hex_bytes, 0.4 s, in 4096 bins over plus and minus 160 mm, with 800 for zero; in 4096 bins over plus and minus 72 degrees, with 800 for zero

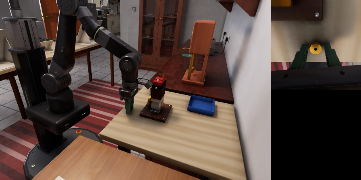R -17 430 659, 0 100 0, -31 0 -95, 35. Base. Camera 448, 1 45 89, 100 -2 0

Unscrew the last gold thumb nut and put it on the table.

80F7F358A7F9803A08AF2800800800
